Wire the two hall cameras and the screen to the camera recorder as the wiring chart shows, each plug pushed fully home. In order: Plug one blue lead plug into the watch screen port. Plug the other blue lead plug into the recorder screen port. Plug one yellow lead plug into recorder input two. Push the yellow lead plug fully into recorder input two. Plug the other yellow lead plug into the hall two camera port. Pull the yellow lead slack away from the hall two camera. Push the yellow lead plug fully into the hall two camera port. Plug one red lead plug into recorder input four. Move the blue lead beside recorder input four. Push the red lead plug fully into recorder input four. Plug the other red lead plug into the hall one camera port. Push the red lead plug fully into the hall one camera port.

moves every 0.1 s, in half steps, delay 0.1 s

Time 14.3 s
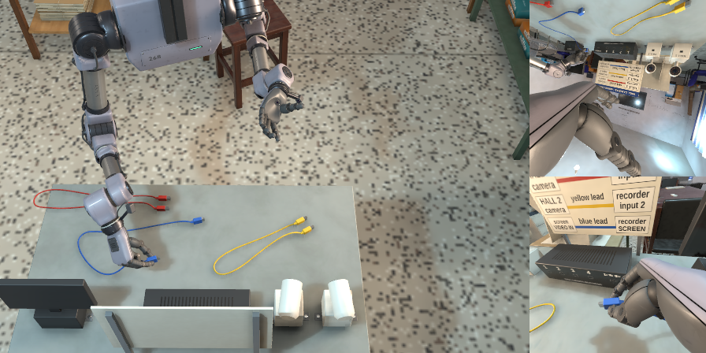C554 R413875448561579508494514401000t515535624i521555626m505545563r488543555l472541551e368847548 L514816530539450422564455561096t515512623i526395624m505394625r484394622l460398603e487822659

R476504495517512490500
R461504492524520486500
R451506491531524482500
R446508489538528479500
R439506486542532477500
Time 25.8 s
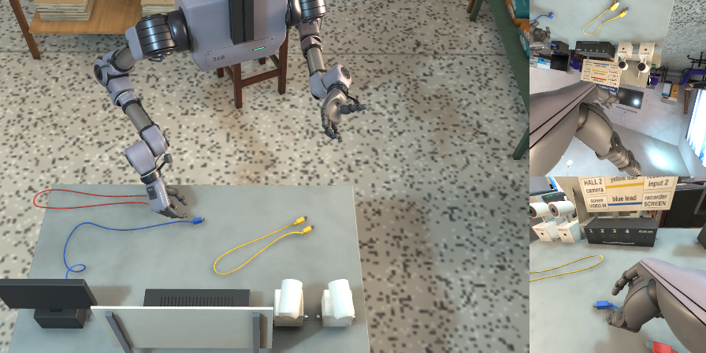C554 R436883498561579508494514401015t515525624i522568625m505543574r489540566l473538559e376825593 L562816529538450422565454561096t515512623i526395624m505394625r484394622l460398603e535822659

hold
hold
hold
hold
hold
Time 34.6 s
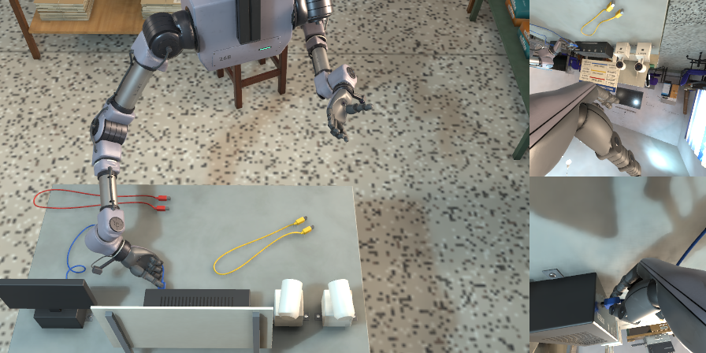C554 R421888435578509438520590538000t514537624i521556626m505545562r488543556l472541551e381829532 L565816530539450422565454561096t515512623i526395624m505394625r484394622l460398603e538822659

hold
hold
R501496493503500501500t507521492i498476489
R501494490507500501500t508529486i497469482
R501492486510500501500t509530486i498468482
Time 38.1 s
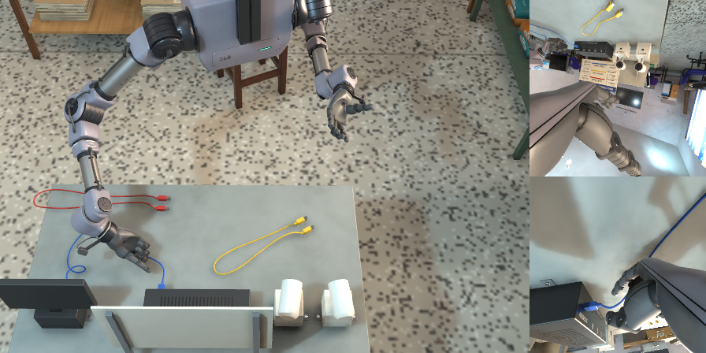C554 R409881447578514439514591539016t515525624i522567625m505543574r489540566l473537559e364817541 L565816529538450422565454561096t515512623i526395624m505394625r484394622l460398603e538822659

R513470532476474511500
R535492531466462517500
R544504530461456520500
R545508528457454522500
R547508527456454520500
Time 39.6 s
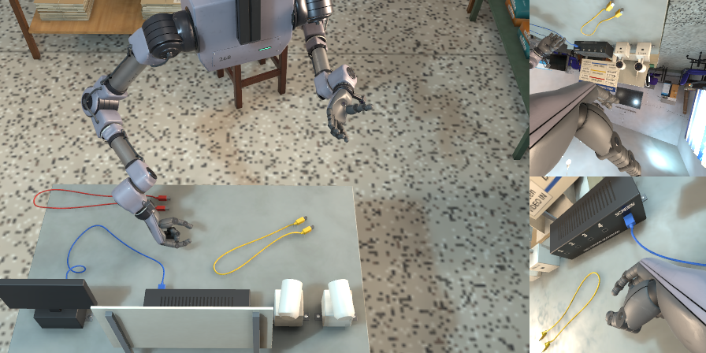C554 R439880473590541518483569430016t515525624i522567625m505543574r489540566l473537559e371826559 L565816529539450422565455561096t515512623i526395624m505394625r484394622l460398603e538822659

R547504536454458521500
R548506537455458523500
R545506535459460521500
R539506533462464519500
R531504526469472515500
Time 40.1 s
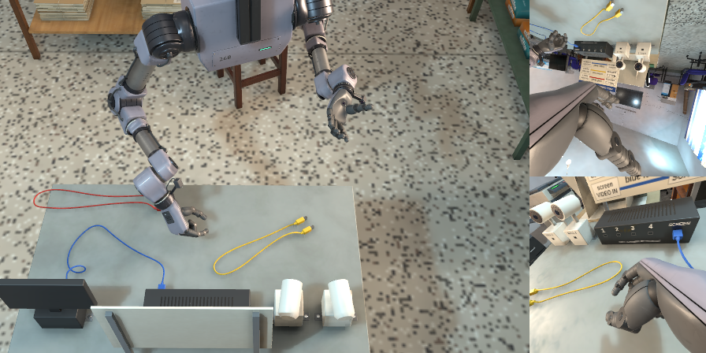C554 R450882483570566527504533406016t515525624i522567625m505543574r489540566l473537559e386837570 L565816529539450422565455561096t515512623i526395624m505394625r484394622l460398603e538822659

R525502520477478513500
R518502515484484509500
R512502509490490506500
R506502506493494504500
hold
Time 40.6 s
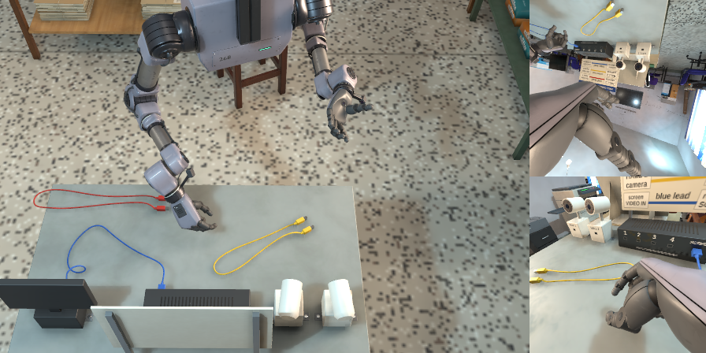C554 R456884488557579524520515403016t515525624i522567625m505543574r489540566l473537559e397841578 L565816529539450422565455561096t515512623i526395624m505394625r484394622l460398603e538822659

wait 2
B500501500
B503508500
B507520500
B512533501
B516543501
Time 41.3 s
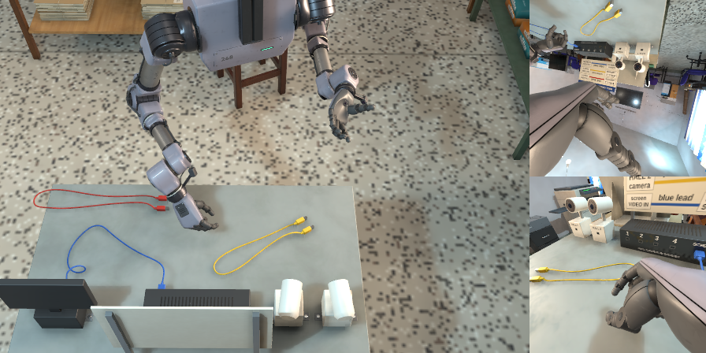C554 R457884488556579524520514403016t515525624i522567625m505543574r489540566l473537559e402841578 L566816529539451422565455561096t515512623i526395624m505394625r484394622l460398603e541822659

B519551501
B521558501
B521561501
B522563502
B521560502
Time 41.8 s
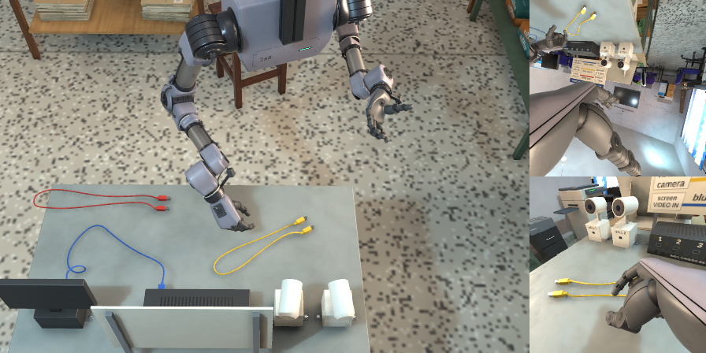C554 R489884488556579524521514403016t515525624i522567625m505543574r489540566l473537559e431841578 L598816530539450422565455561096t515512623i526395624m505394625r484394622l460398603e570822659

B520555501
B518548500
B515540501
B511531501
B507519501
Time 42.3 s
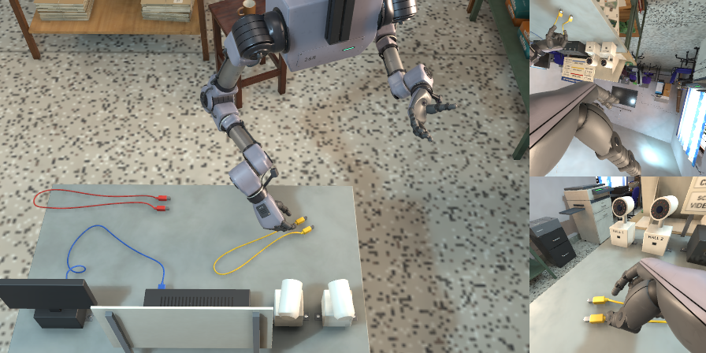C554 R517884488556579524521514403016t515525624i522567625m505543574r489540566l473537559e461841577 L626816530539450423564454562096t515512623i526395624m505394625r484394622l460398603e600822659

hold
hold
hold
hold
hold
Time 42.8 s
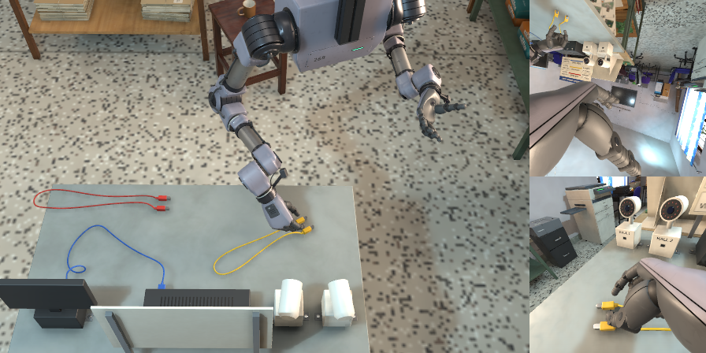C554 R524884488556579524521514403016t515525624i522567625m505543574r489540566l473537559e466841577 L633816530539450423564455562096t515512623i526395624m505394625r484394622l460398603e605822659

hold
hold
R507516496
R516530491500498500500
R521536488499496498500
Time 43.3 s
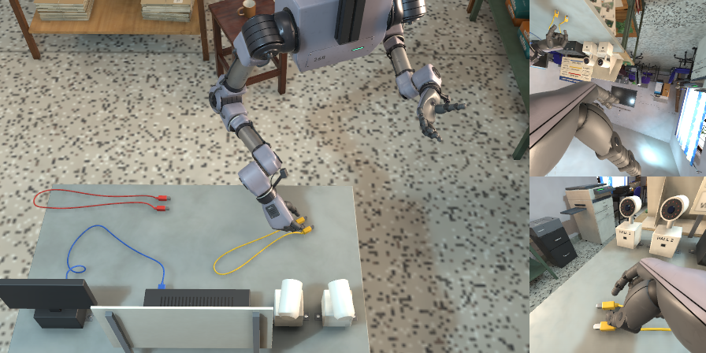C554 R525885487556579524521514403016t515525624i522567625m505543574r489540566l473537559e467841577 L633816530539450423564455562096t515512623i526395624m505394625r484394622l460398603e605822659

R519536489
R513532495
R508526498
R503520501
R500518500
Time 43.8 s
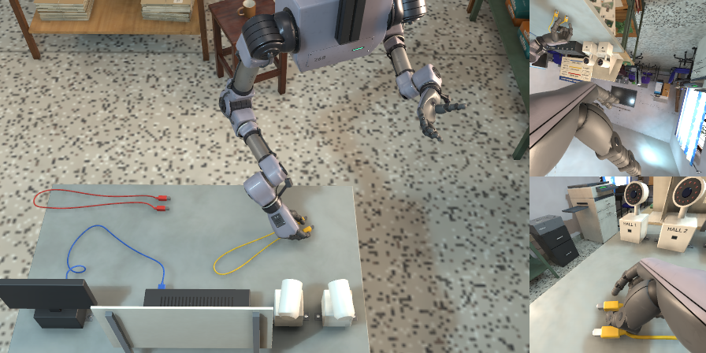C554 R529894485556579525523514404016t515525624i522567625m505543574r489540566l473537559e474844575 L633816530539450423564455562096t515512623i526395624m505394625r484394622l460398603e605822659

R500512500
R500506500
R500502500
hold
hold
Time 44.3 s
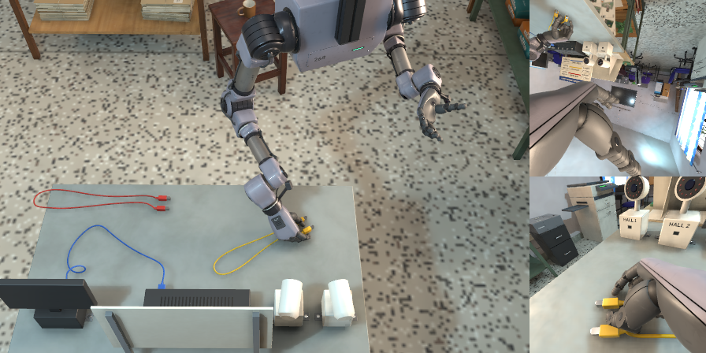C554 R529896485556579525523514404016t515525624i522567625m505543574r489540566l473537559e475844575 L633816530539450423564455562096t515512623i526395624m505394625r484394622l460398603e605822659

hold
Rt500503500i500498500
R503500501t500504500i499497500
Rt500504500
Rt500504500i500497500
Rt500504500i500497500
Ri500497500
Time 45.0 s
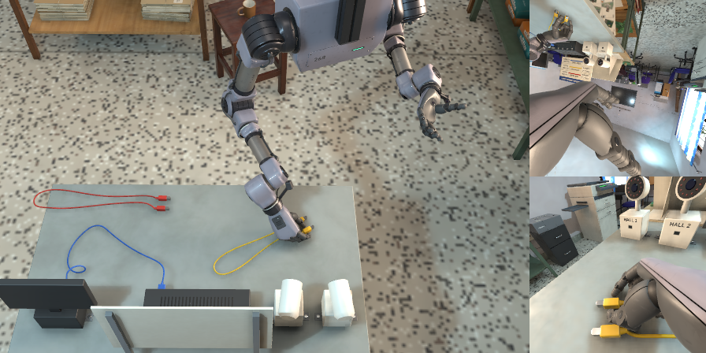C554 R529896486556579525523514404010t515529624i522564625m505543574r489540566l473537559e476844575 L633816530539450423564455562096t515512623i526395624m505394625r484394622l460398603e605822659

Rt500503500i500497500
Rt500504500i500497500
R500496500i500496500
R500492500t500504500i500496500
R500484500t501504499i500496499
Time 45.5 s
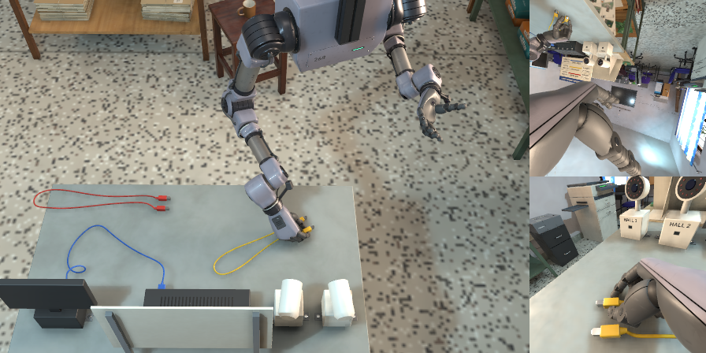C554 R529896485556579525523514404003t515533624i522560625m505543574r489540566l473537559e476844575 L633816530539450423564455562096t515512623i526395624m505394625r484394622l460398603e605822659

R500476500t502515496i499486495m500500497r500500498l500500498
R500466500t503523491i498478490r500500497
R500462500t503526489i498476488m500500497l500500497
R500468500i498476488m500500497r500500497
R498476501t506524490m500500497r500500497l500500498
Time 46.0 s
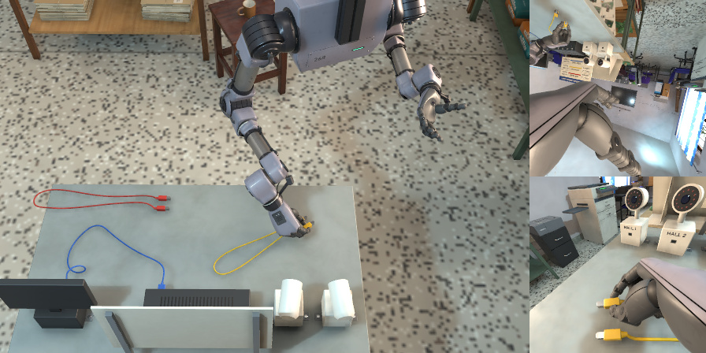C554 R530889485556579525523514404000t512537624i521558625m505543571r489540564l473537557e474844576 L633816530539450423564455562096t515512623i526395624m505394625r484394622l460398603e605822659

R500484500m500500497l500500498
R500490500m500500497r500500497l500500498
hold
Rt509523490i498476488m500500497r500501497l500501498
hold
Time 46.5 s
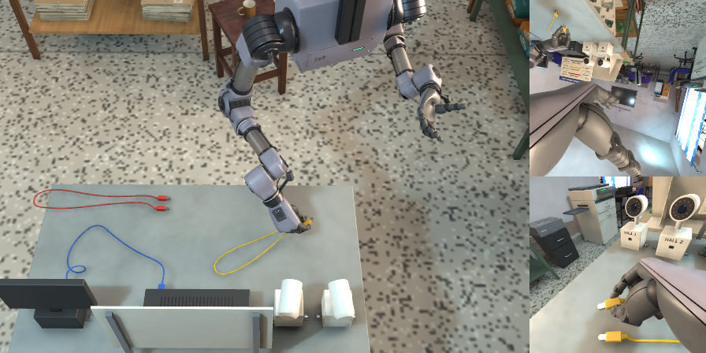C554 R529885486556579525523514404000t510537623i521558625m505543567r489540559l473537554e473844576 L633816530539450423564455562096t515512623i526395624m505394625r484394622l460398603e605822659

Rm500500497r500501498l500501498
hold
R499500498502500499500
R490498490508506498500t509523490m500501499r500501499l500501499
R481496478515512494500
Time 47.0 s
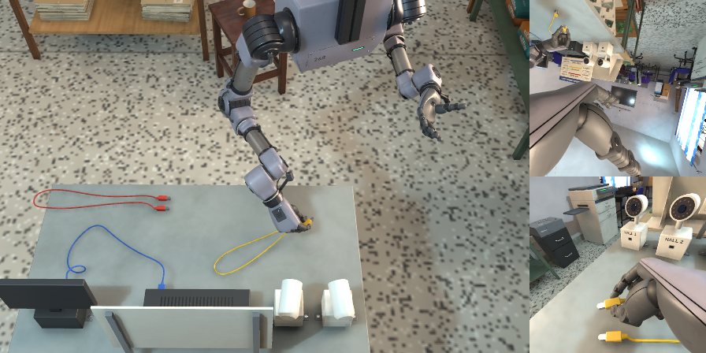C554 R529885486556579525523514404000t511537623i521558625m505543564r488541557l473539552e473844575 L633816530539450423564455562096t515512623i526395624m505394625r484394622l460398603e605822659

R471496468525520491500
R462494461532524487500
R456492454536528487500
R452492451540532485500
R450492452542534486500
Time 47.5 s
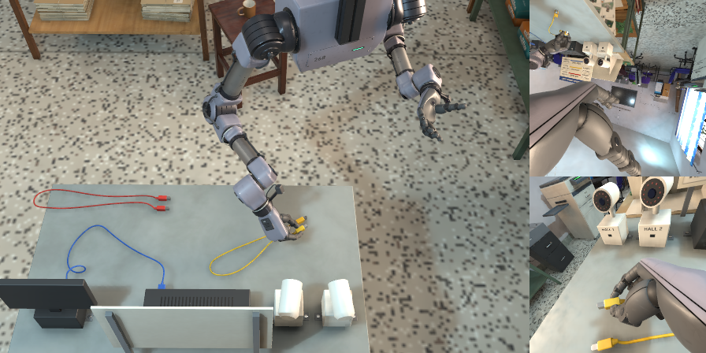C554 R522884477568566531508535407000t512537623i521558625m505544563r488542556l472539551e460840564 L633816530539450423564454562096t515512623i526395624m505394625r484394622l460398603e605822659

R451492454541532487500
R450492455541532487500
R448490456541534484500
R447490458541536487500
R449490462541534487500
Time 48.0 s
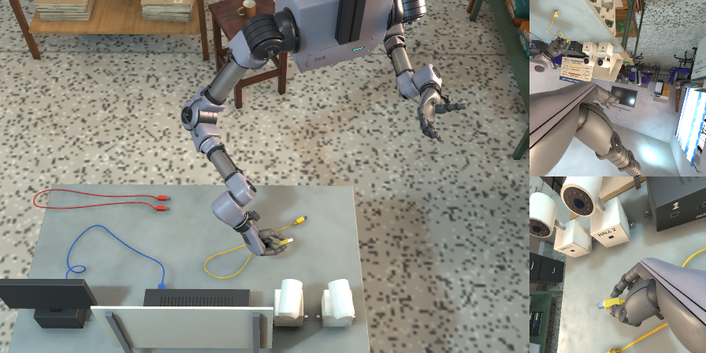C554 R509880465586543529490568428000t513537624i521558625m505544563r488542556l472539551e446831548 L633816530539450423564454562096t515512623i526395624m505394625r484394622l460398603e605822659

R452492463541534487500
R449492462541536487500
R449494466538536486500t509524490m500501500r500501500l500501499
R448498469538536486500
R450500473538536486500
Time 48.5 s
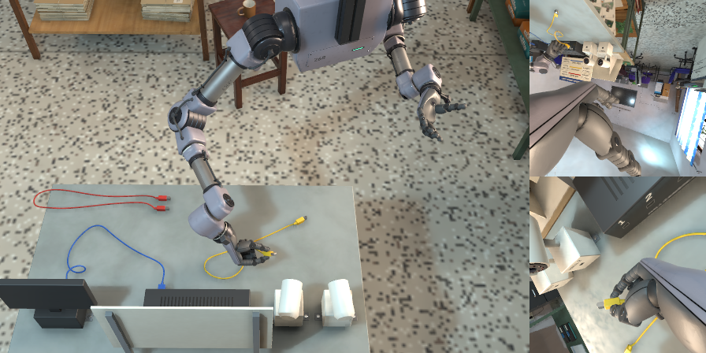C554 R496877454597523511482591463000t513537624i521558625m505544563r488542556l472540551e439823539 L633816530539450423564455562096t515512623i526395624m505394625r484394622l460398603e605822659

R450502473538536486500
R450506475538536486500
R450508475538538486500
R452514479537536484500
R453518481537538484500
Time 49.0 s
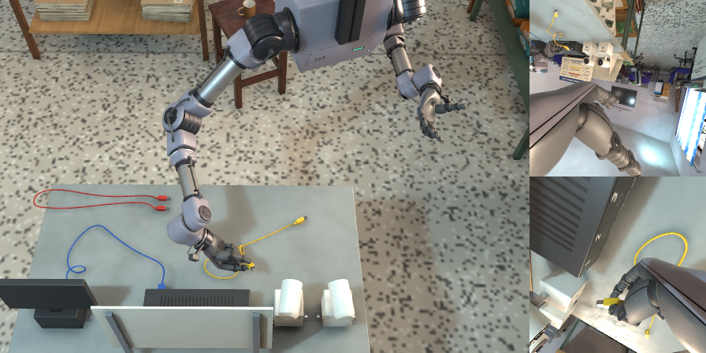C554 R483878446598511483489599502000t515536624i521558625m505545563r488543556l472540550e436819533 L633816530539450423564455562096t515512623i526395624m505394625r484394622l460398603e605822659

R452522483537538484500
R453524485535538485500
R458526487531534485500
R465526490527532487500
R471522493522526490500
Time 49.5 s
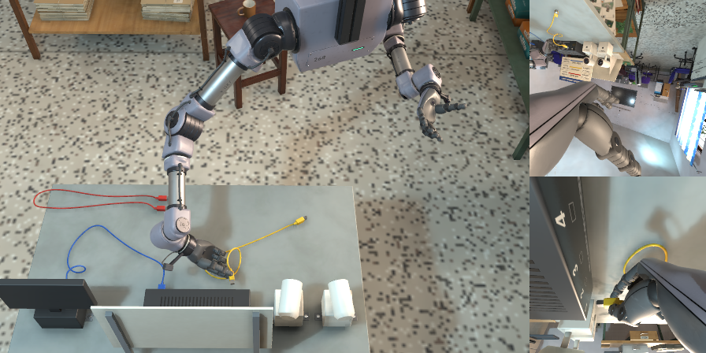C554 R470884441588507454510594534000t515536624i521558625m505545563r488543556l472540550e439819529 L633816530539450423564455562096t515512623i526395624m505394625r484394622l460398603e605822659

R476520495518520492500
R484514495512514493500
R492508498507510496500
R496504500t505524490
hold
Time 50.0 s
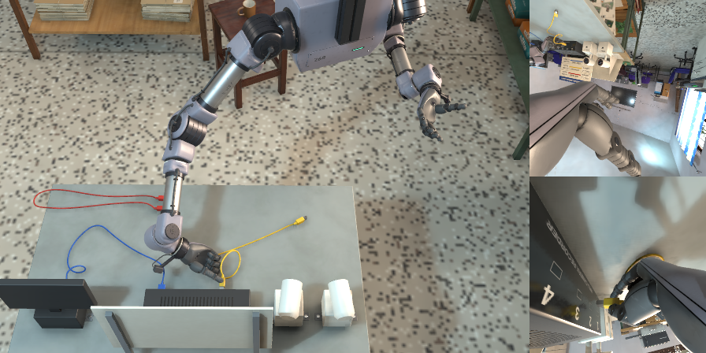C554 R465888439580508440524587544000t515536624i521558625m505545563r488543556l472540550e441819526 L633816530539450423564455562096t515512623i526395624m505394625r484394622l460398603e605822659

hold
hold
hold
R497500499495496503500
R495500496488492507500
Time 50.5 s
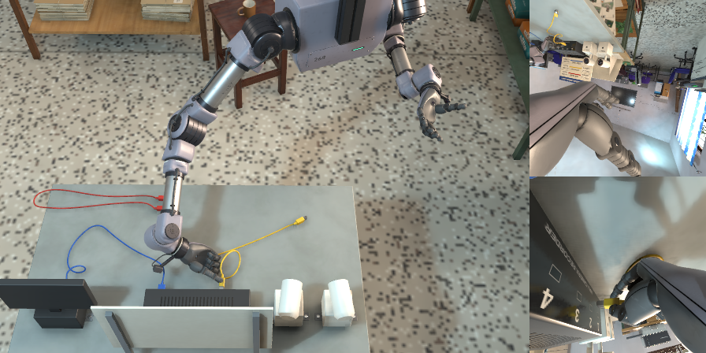C554 R464888439580508440524587544000t514536624i521558625m505545563r488543556l472540550e441819526 L633816530539450423564455562096t515512623i526395624m505394625r484394622l460398603e605822659

R494500494486492508500
R497500495485492506500
R499500494
R500500491497498502500
R500500491
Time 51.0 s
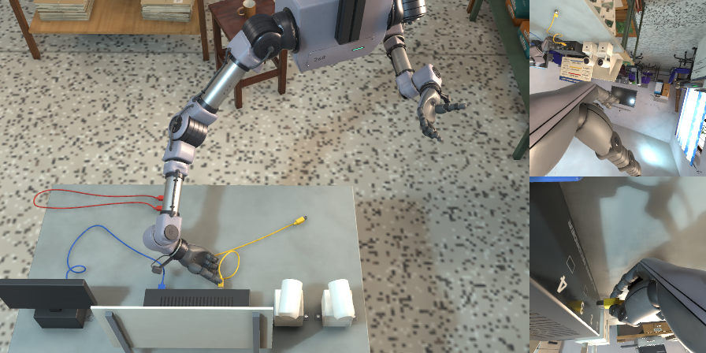C554 R464888438583506445517592536000t514536624i521558625m505545563r488543556l472540550e441820525 L633816530539450423564455562096t515512623i526395624m505394625r484394622l460398603e605822659

R501500493
R501498493
R500498491
R501498490
R500496488
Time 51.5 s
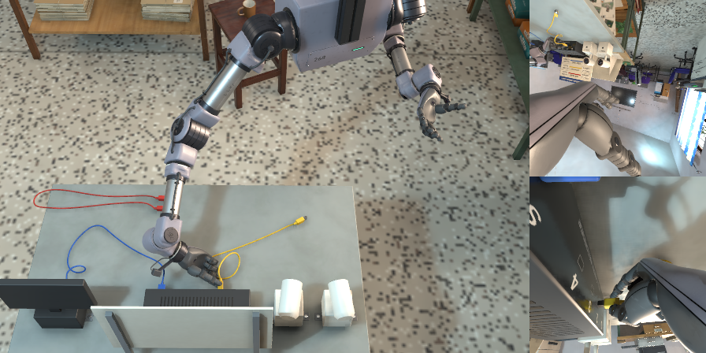C554 R464888436583507445516592536000t514536624i521558625m505545563r488543556l472540550e443820523 L633816530539450423564455562096t515512623i526395624m505394625r484394622l460398603e605822659

R499494487
R500494484
R502494483
R501494486
hold
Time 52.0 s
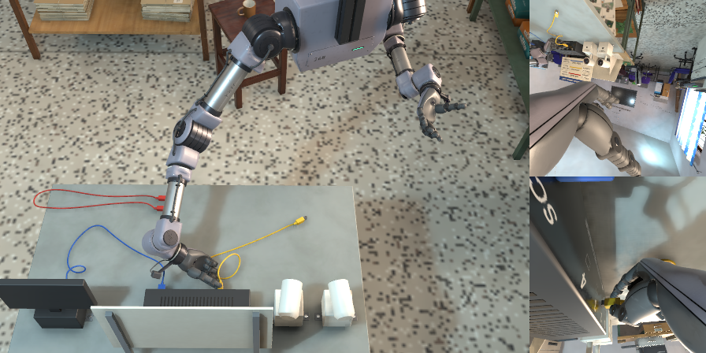C554 R463888434583507445516592536000t513537624i521558625m505545563r488543556l472540550e445819520 L633816530539451423564454562096t515512623i526395624m505394625r484394622l460398603e605822659

hold
R502494487
hold
Rt506518494i499481492
R501498493t502506499i499493498
R501502497t500499500i500501500
R503502501500502500500
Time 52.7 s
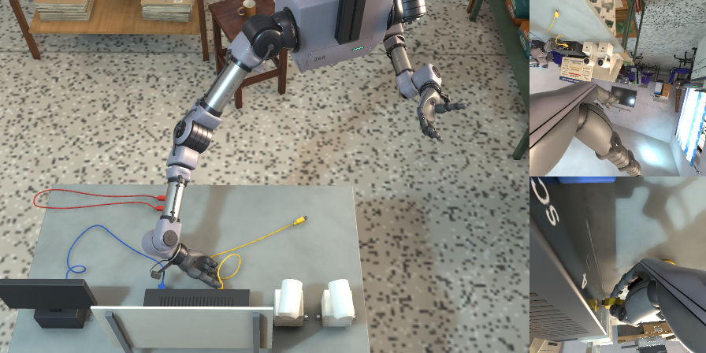C554 R463888434583507445516592536000t513537624i521558625m505545563r488543556l472540550e445819520 L633816530539451423564454562096t515512623i526395624m505394625r484394622l460398603e605822659

R505500509501504502500t501499500
R506498519505506504500t501499500i500501500
R505498529506508506500t500498500i500502500
R505496529506508506500t501494500i501505500m500499503r500499503l500499503
R505492525505506504500m500498507r500499505l501498505
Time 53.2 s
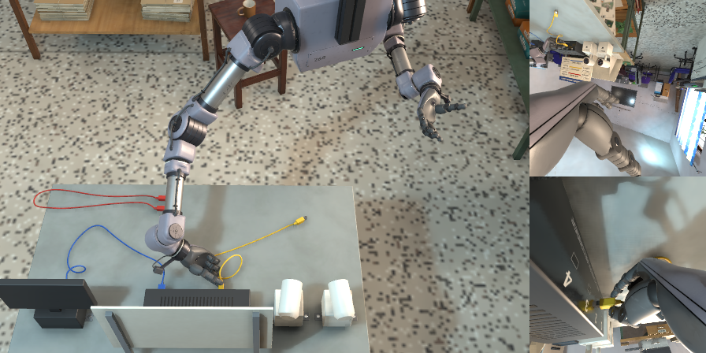C554 R464888436581510442515591537004t513534624i522561626m505545563r488543556l472540550e440819527 L633816530539450423564455562096t515512623i526395624m505394625r484394622l460398603e605822659

R504492511i500502500m500498507r500499505l501497506
R502496503t501499500m500499507r500499505l500498505
R500500500502500499500t501500500m500500505r500499504l500499504
Rr500498504
R500500500500500500500
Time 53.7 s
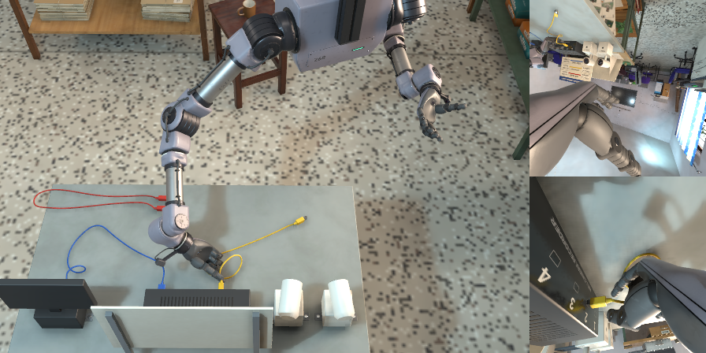C554 R465887440579514440515591540010t515529624i522564626m505543572r489541563l473537558e436817532 L633816530539450423564455562096t515512623i526395624m505394625r484394622l460398603e605822659

Rl500500501
Rr500500501
Rt500501500i500499500m500500501
R501500502t500504500i499495500
Rt500504500
Rt500504500i499495500
R502500499t500504500i499495500
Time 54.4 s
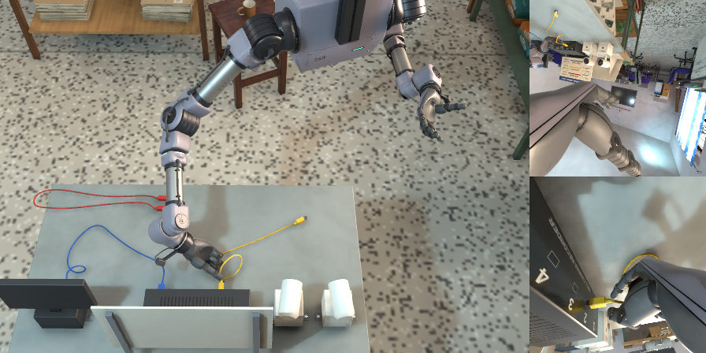C554 R465887441579514440515591540006t515531624i522561626m505543574r489540566l473537559e435817533 L633816530539450423564455562096t515512623i526395624m505394625r484394622l460398603e605822659

Ri499495500
Rt500504500i499494500
R500498496t500504500i500500499
R500496491t500504500i500501499
R501494486t500504500
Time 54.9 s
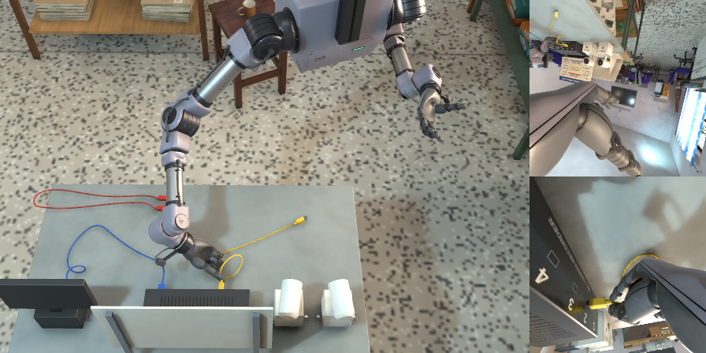C554 R465887440579514440515591540000t515537624i521556626m505543574r489540566l473537559e436818532 L633816530539450423564454562096t515512623i526395624m505394625r484394622l460398603e605822659

R500494484t500504500
R499494482t500504500i500499500
R498494480t500504500
R497492479t501505500
R500490475
